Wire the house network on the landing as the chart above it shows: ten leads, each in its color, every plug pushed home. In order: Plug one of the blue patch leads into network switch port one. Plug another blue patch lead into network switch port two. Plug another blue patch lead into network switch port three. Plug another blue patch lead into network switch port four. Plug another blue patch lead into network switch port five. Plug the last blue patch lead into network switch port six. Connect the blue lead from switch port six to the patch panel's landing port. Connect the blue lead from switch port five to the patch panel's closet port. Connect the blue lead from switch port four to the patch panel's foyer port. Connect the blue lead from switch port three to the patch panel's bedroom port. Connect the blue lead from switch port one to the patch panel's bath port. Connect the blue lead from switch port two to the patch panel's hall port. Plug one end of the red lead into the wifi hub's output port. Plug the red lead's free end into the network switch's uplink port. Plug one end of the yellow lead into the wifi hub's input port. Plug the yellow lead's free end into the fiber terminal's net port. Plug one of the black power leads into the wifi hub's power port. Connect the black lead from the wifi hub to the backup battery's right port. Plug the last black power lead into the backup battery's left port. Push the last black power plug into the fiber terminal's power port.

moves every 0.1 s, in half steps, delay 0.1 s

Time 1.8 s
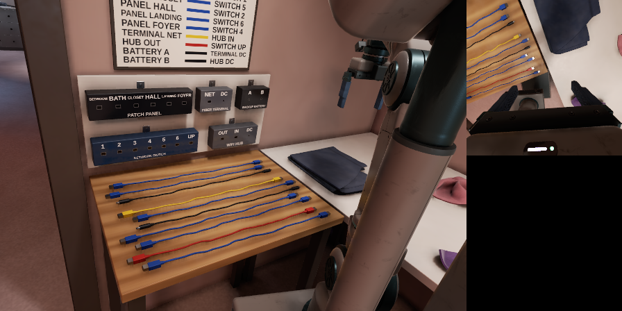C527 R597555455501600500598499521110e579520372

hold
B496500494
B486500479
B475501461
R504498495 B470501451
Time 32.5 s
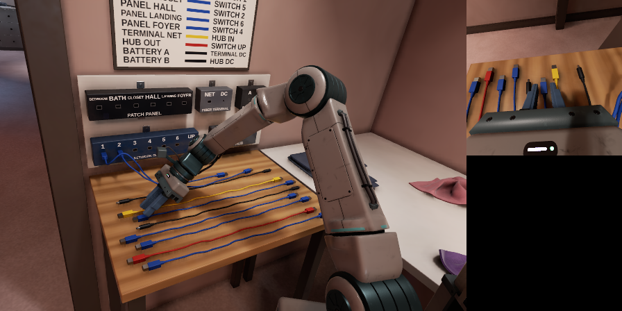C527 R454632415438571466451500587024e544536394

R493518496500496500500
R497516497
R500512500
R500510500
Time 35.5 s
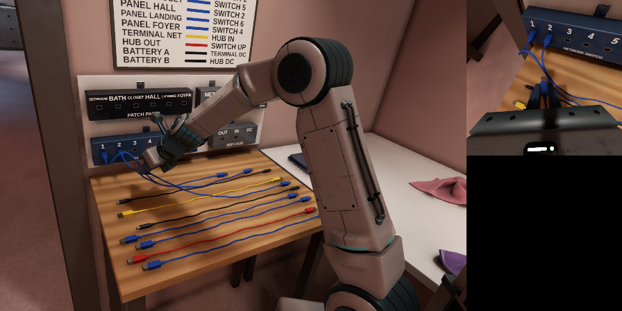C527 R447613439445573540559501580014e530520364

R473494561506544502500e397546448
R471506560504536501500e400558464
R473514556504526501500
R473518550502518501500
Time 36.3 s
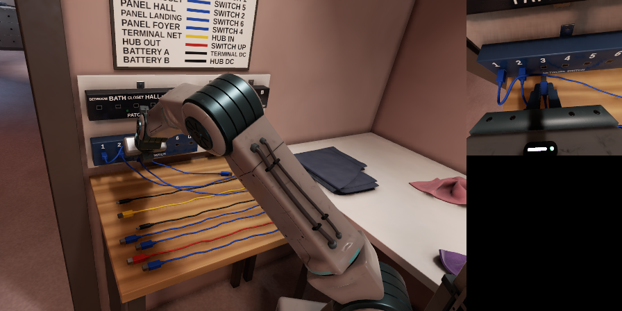C527 R438615459464571561586500550014e500537354

hold
hold
hold
R499498502
R498496506
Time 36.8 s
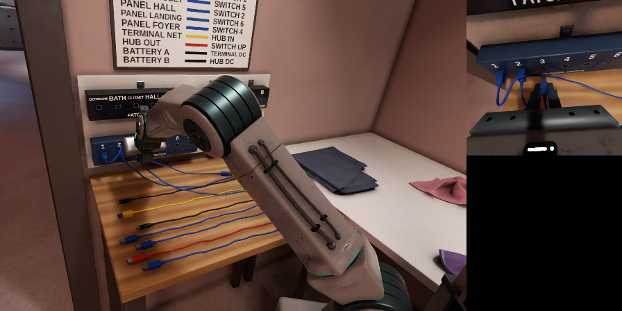C527 R438615459465571561586500550014e499538354

R497494508498500499500
R497492508
R497494509
R495496509
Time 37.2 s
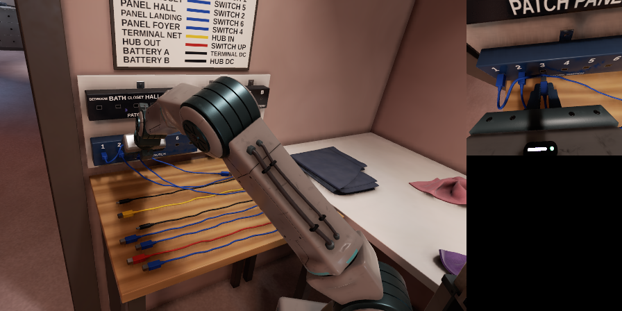C527 R437614461465571561586500550014e499538355

R494498511
R494498511
R494500511
R493502508
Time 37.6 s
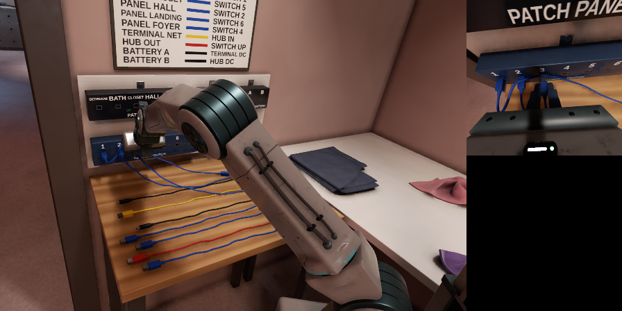C527 R436613463465571561586500550014e498540356

R495502509
R494500511
R494500513
R493500515
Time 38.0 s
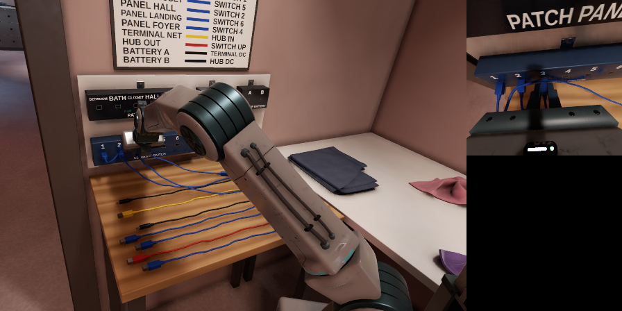C527 R435613465465572560586500550014e498541358

R493500515500500500500
R490502516
R490502518
R489502521
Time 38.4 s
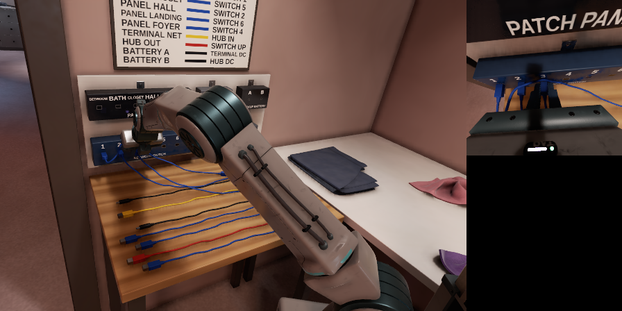C527 R434613466465572560586500550014e497543359

R489502520
R487502525
R499504504500500500500
R499502504504500501500
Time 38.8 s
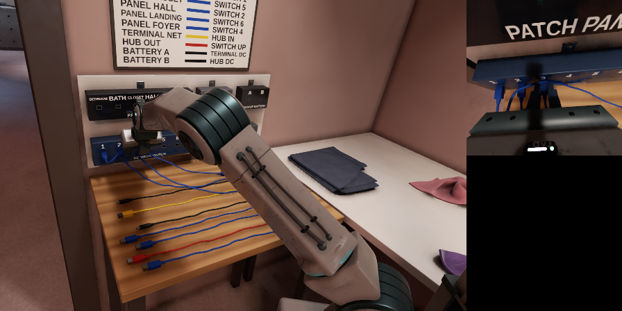C527 R434613466466573559586500550014e496544360

hold
R498502506
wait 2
R499502504
R499502502
hold
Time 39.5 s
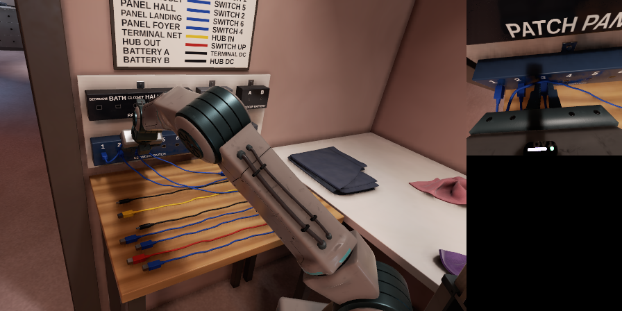C527 R434613466466572560586499550014e497543359

hold
R499502502499500502510
hold
hold
hold
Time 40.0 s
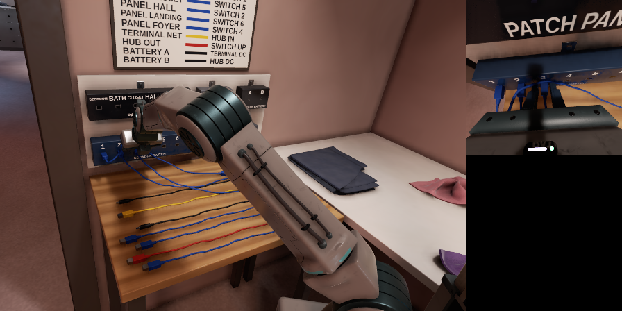C527 R434614466465572560586500550024e497543359

R504492493
R513478481502502501500
R521468463502496501500
R528466442500488500500
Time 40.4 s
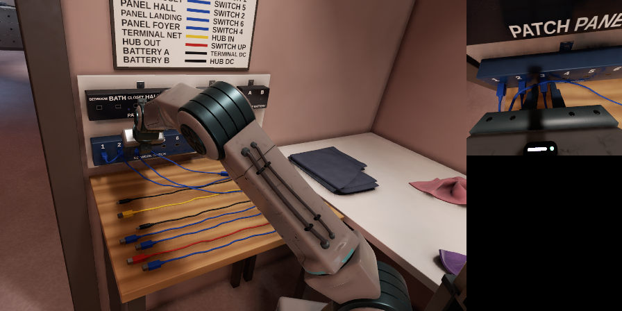C527 R436611464465571561587500550024e498541357

R537482428496474499500
R539508416495460496500
R541526415494450494500
R539530410494446494500
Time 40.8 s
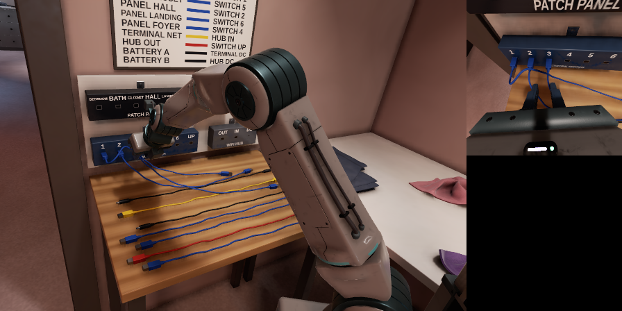C527 R443609448454573550574500568024e514526356

R537530409494444494500e606468548
R537532409496442494500e592480546
R537534409497440497500e584490545
R536534411496440499500
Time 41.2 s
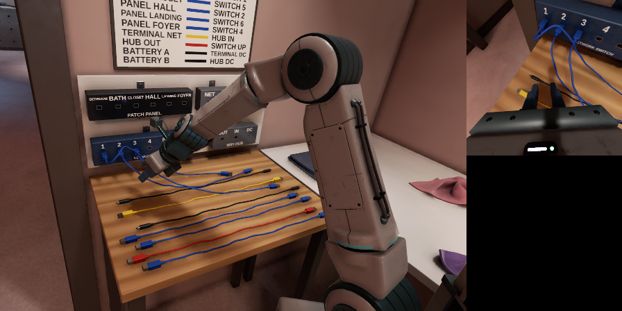C527 R451616429442577527541499591024e535518366

R534534417497440501500
R531534420498440506500
R527534427497442508500
R517532432497446509500
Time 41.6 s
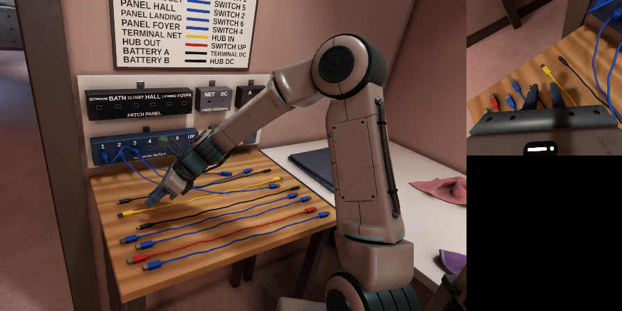C527 R458623412435576500500500600024e549519374

R502532437497450508500
R489528446497456508500
R476526452498464506500
R465524461496470505500
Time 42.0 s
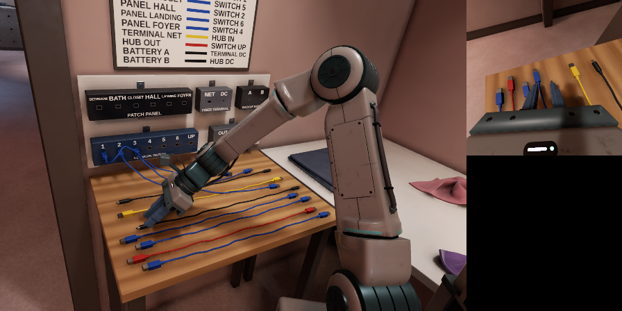C527 R458629399435572476466500594024e553525384

R464518469497476503500
R474512483499486502500
R488504492499494502500
hold
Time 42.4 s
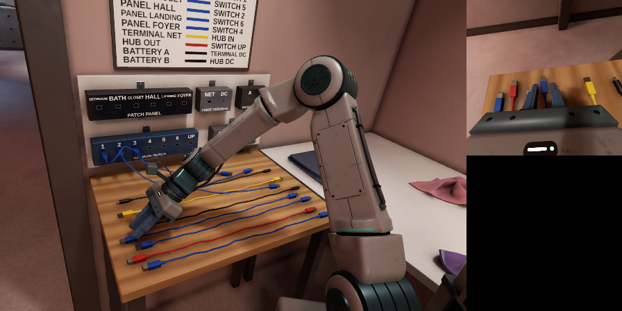C527 R452633394438571466453500588024e547530390

R500500500
hold
hold
R494506498501496498500
R491512495501492498500
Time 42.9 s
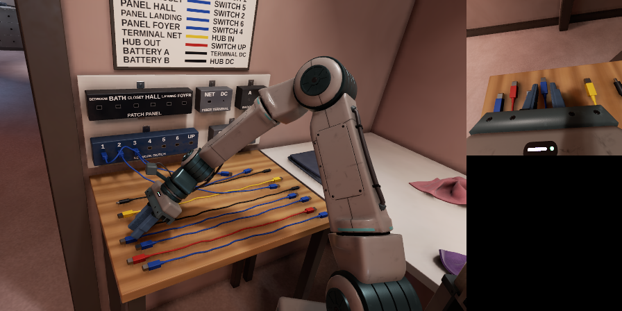C527 R452633394438570466452500588024e547531390

R493516496
R496514499
R498512499
R498510499
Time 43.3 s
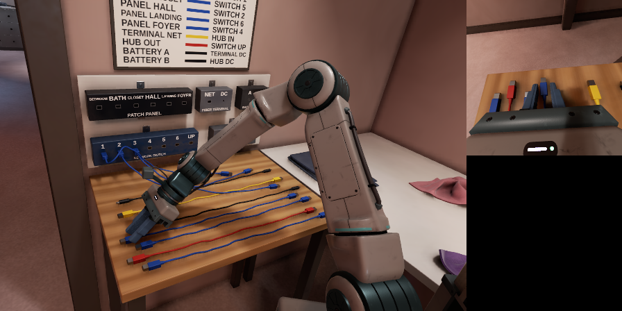C527 R450636393439571464449501586024e545533392

R500508500
R502504501500500500476
hold
hold
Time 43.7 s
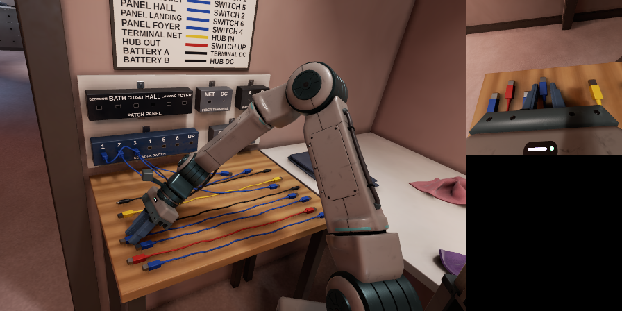C527 R450637393439571464449500586014e544534393

hold
R501498498
R507482498500504500500
R512460502500512500500
